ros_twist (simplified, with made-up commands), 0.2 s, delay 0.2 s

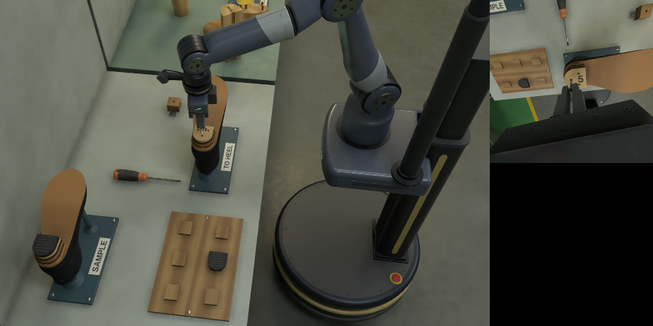R 512 185 1083, 0 0 -100, 18 -98 0, 8. Base. Camera 291 1036 2067, 7 -60 -80, -99 -13 0

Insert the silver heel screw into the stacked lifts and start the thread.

twist: {linear: {x: 0.001, y: 0.000, z: -0.011}, angular: {x: 0.00, y: 0.00, z: 0.00}}
gripper: {position: 0.000}
cmd_vel: {linear: {x: 0.000, y: 0.000}, angular: {z: 0.00}}
